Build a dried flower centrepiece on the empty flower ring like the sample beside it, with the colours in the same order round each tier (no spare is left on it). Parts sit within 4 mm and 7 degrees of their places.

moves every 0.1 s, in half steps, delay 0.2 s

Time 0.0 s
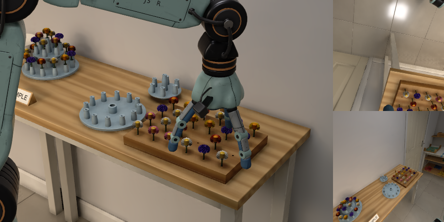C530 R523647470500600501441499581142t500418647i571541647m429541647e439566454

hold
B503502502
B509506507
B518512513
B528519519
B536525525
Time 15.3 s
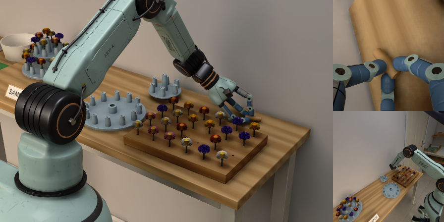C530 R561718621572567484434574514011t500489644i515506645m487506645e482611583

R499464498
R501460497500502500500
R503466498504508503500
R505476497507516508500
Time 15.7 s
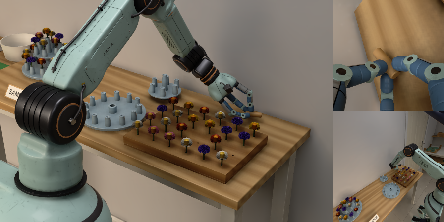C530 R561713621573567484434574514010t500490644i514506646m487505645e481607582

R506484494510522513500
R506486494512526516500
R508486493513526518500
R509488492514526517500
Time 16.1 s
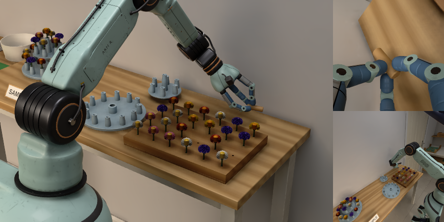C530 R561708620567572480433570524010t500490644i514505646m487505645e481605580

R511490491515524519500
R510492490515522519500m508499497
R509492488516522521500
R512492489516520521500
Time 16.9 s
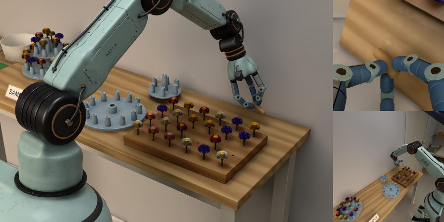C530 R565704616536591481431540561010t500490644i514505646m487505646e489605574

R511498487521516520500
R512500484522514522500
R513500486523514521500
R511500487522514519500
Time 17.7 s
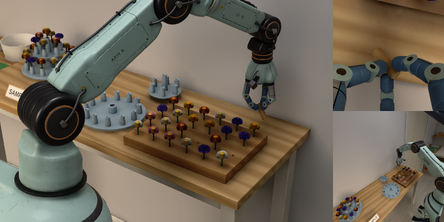C530 R569704612503600507443496582010t500490644i514505646m487505646e500607563

R511502487526512518500
R510504485526512518500
R508504486528512517500
R508504489528514514500
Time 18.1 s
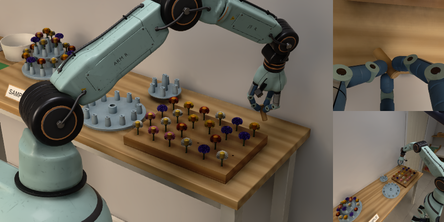C530 R571704609490596526452473584010t500490644i514505646m487505646e505609557

R508506489528514514500
R508508489527512515500
R508510489527512515500
R505512493526512513500
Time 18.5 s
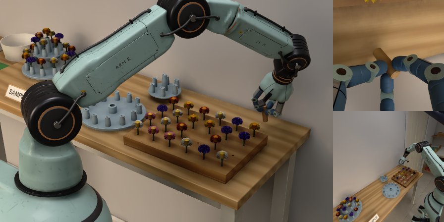C530 R572704607483587546465451580010t500490644i514505646m487505646e510611551

R502516495518508508500
R501518497
R500514500
hold
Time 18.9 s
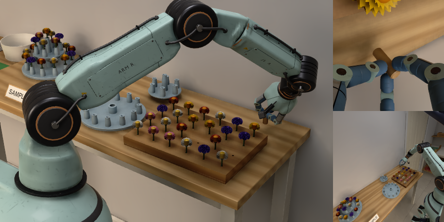C530 R574707606480576562476435572010t500490644i514505646m487505646e514615547

hold
hold
R500502500
R500506500
R500508500
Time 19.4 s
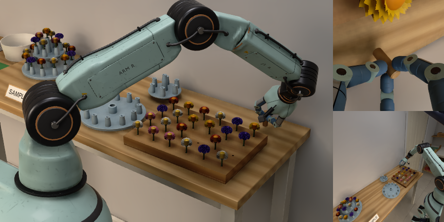C530 R574709606480576562477435572010t500490644i514505646m487505646e514616547

R500508500i493499497
R500508500
R500510500
R500510500
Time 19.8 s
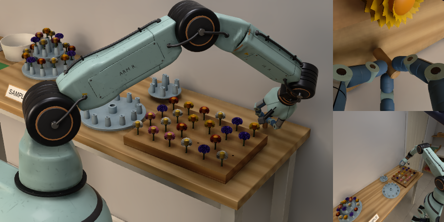C530 R574710606480576562477435572010t500490644i514506646m487505646e515617547

R500510500
R500510500
R500500500
Ri493498497m507498497
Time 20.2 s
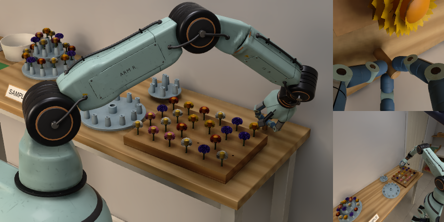C530 R574712606480576562477435572010t500490644i514506646m487505646e515618547

hold
hold
hold
hold
hold
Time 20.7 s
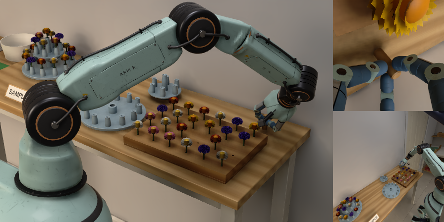C530 R574712606480576562477435572010t500490644i514505645m487505646e515618547

R500498500t500498501i495500498m505500498
Rt500492502i501503500m499503500
Rt500487502i506506501m493507501
Rt500488502i507507501m492507501
Ri506505501m492505501
Rm496502500
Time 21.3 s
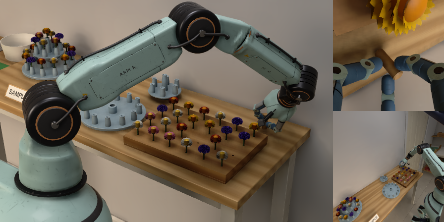C530 R574712606480576562477435572023t500480646i517509646m484509646e515618547

hold
hold
R504490491
R505478481498502501500
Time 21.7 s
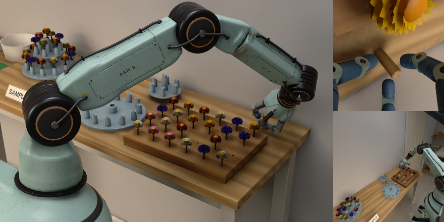C530 R574712606480576562477435572034t500475647i522513647m478512646e515618547

R505470476496500500500
R506466478493500499500
R506468485483500498500
R502470495473498497500
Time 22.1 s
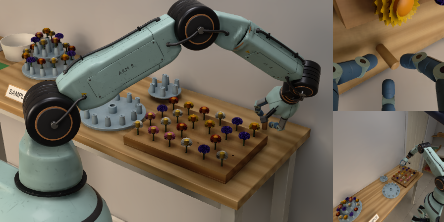C530 R575707602480577561477436574034t500475647i522513647m478512646e514615545

R501470502468498495500
R499472507465500495500
R498476513467502494500
R495482519467502491500
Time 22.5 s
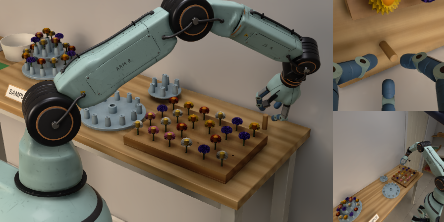C530 R575701601483588544475453584034t500475647i522513647m478512646e511611547

R493486525468502488500
R492494527468502488500
R492502527468504488500
R494508526470504487500
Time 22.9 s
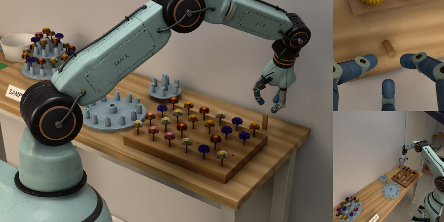C530 R574697604490597522474476594034t500475647i522513647m478512646e506609554

R496516518477504488500
R499520510483504491500
R499514503491502496500
hold
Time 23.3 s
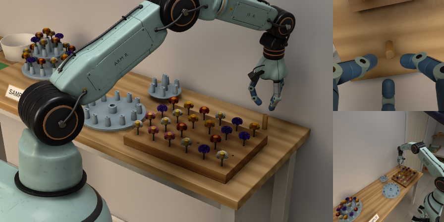C530 R573700608499600503475497597034t500475647i522513647m478512646e503611562

hold
hold
R498510501
R497520502
R496528505
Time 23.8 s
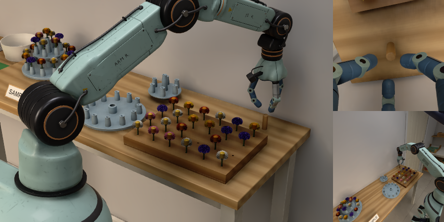C530 R573701609500600500476500597034t500475647i522513647m478512646e503612564

R497532504t500504500i496497500m504498500
R498532501
R500528500t500503499i497498499m502499499
R500518500t500509497i490494495m510495496
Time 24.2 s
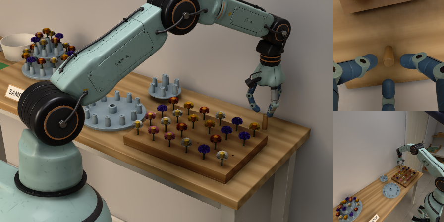C530 R572707609500600500476500597030t500477647i520512647m480512646e504615565

R500508500t500501500i499500500m501500500
hold
Rt500502501i500500502m500500502
Ri497498501
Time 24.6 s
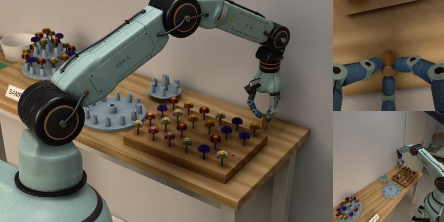C530 R572711609500600500476500597017t500483645i514508644m486509644e504616565

Rt500505500m503498500
Rt500504500i496497500m504497500
Rt500504500i495497500
Rt500499500i497499500m499500500
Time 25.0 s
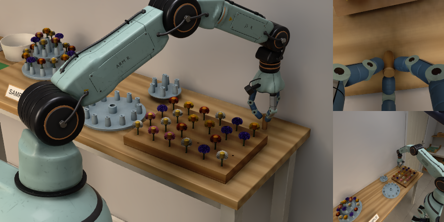C530 R572711609500600500476500597016t500485646i514508647m485509646e504616565

Rt500507496i491495494m508495495
Rt500514492i483490488m518490489
hold
Ri485491491
